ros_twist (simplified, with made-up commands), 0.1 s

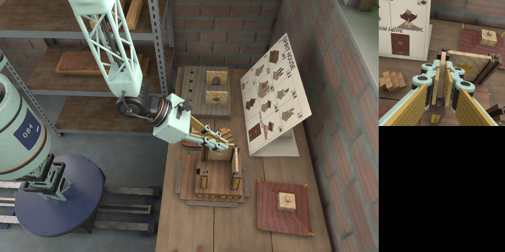R 872 -78 155, 76 0 -65, 0 -100 0, 7. Camera 812 -578 941, -5 59 -81, 100 6 -2

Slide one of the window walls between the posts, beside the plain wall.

twist: {linear: {x: 0.002, y: -0.001, z: -0.028}, angular: {x: 0.00, y: 0.00, z: 0.00}}
gripper: {position: 0.000}
